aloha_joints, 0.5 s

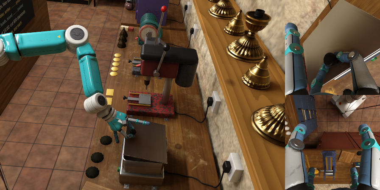R joints 100 23 -64 81 100 -101 -9, 419 15 1291, 0 0 -100, 0 100 0, 126, tips 0 -73 123, 72 0 123, 0 72 123, -72 0 123. L joints 56 87 -82 100 -144 56 11, 499 600 1082, 50 51 -70, 71 -70 0, 7, tips 0 11 121, 86 0 117, 0 -9 121, -86 0 117. Torso joints 635. Camera 1038 58 1907, -53 57 -63, 68 73 8
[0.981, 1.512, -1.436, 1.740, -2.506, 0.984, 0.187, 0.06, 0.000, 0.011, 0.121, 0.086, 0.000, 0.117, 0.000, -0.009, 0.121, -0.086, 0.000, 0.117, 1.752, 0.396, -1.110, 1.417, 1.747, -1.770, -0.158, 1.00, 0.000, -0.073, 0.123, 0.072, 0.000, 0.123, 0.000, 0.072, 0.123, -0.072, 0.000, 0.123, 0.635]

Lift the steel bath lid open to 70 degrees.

[1.185, 1.485, -1.367, 1.353, -1.827, 1.054, -0.510, 0.00, 0.000, -0.002, 0.114, 0.081, 0.000, 0.120, 0.000, 0.011, 0.109, -0.085, 0.000, 0.117, 1.751, 0.398, -1.109, 1.421, 1.747, -1.770, -0.156, 1.00, 0.000, -0.073, 0.123, 0.072, 0.000, 0.123, 0.000, 0.072, 0.123, -0.072, 0.000, 0.123, 0.635]
